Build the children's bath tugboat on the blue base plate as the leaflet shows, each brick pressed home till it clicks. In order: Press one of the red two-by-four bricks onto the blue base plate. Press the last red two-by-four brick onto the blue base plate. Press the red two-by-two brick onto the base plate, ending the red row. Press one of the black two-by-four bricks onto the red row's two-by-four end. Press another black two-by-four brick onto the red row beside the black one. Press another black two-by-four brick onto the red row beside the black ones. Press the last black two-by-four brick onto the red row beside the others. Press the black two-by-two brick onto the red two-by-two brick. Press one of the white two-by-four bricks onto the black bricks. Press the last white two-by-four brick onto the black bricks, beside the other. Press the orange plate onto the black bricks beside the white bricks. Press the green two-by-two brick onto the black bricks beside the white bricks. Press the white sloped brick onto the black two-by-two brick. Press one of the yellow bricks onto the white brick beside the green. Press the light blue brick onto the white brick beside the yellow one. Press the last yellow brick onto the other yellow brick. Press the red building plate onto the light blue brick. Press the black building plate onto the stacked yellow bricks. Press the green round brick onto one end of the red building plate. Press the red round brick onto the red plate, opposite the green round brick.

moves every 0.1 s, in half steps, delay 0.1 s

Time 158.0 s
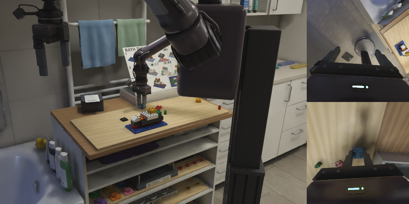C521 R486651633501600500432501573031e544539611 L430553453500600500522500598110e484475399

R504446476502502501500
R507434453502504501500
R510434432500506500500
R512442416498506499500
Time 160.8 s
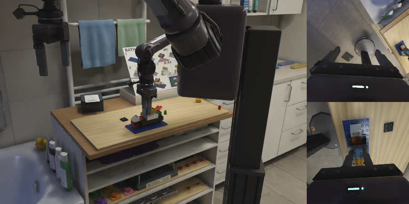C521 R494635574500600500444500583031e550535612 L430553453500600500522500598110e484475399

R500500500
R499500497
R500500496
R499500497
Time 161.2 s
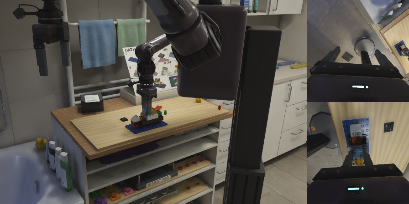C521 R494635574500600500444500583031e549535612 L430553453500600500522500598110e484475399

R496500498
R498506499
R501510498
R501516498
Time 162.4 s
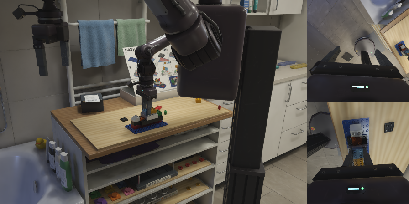C521 R494636574500600500444500583031e549536612 L430553453500600500522500598110e484475399

hold
hold
hold
hold
hold
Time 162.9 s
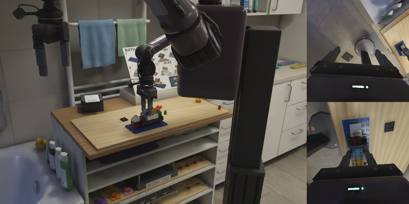C521 R494636574500600500444500583047e549536612 L430553453500600500522500598110e484475399

R501494498
R501480498
R504464502
R525458524502504501500
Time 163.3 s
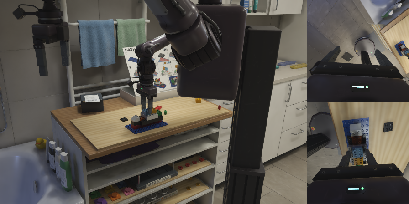C521 R494633574500600500444500583047e550535612 L430553453500600500522500598110e484475399

R547458548500510500500
R563470566500514500500
R572484576500514500500
R575494580500516500500
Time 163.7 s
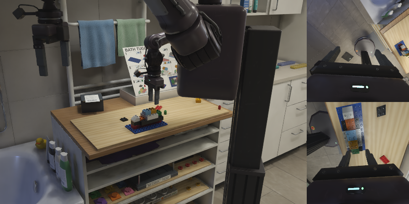C521 R505626586500600500451500587047e566531611 L430553453500600500522500598110e484475399

R573498579500518500500
R571502578500518500500e575490467
R573504579500518500500e567494466
R573504579502518501500
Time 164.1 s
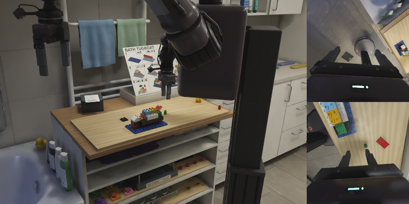C521 R520626604500600499463501593047e586527603 L430553453500600500522500598110e484475399

R575506580503518499500
R573508579501518498500
R571510578500518500500e522496483
R573512579502518501500e520500485
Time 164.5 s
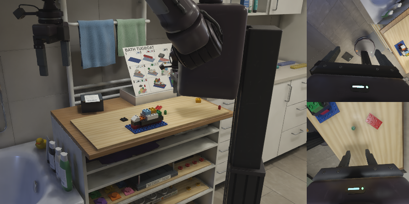C521 R536628622500600500476500597047e596524597 L430553453500600500522500598110e483475399

R573514577502518501500e510500491
R573514577500518500500
R571516578500518500500
R571520578503516499500
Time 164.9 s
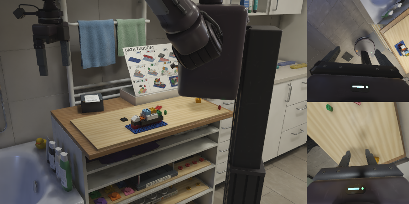C521 R552631639500600499490501599047e599524595 L430553453500600500522500598110e484475399

R570524576503516499500
R568530570500516500500e471520522
R558532562500514500500
R542530544502510501500
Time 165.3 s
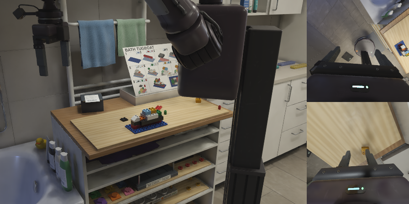C521 R565637654500600499500501600047e594526599 L430553453500600500522500598110e484475399

R525526524503506499500
R511516509
hold
hold
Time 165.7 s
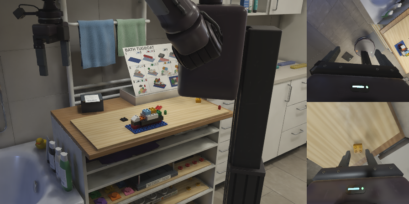C521 R571643661500600500505500600047e589529602 L430553453500600500522500598110e484475399

hold
R502514496
R502532496
R501538498
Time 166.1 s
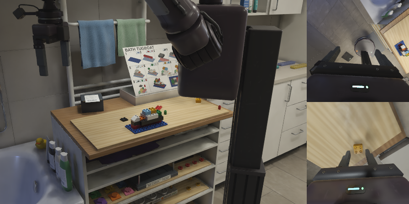C521 R572645661500600500506500600047e588529602 L430553453500600500522500598110e484475399

R501534498
R499518497
R501504498
hold
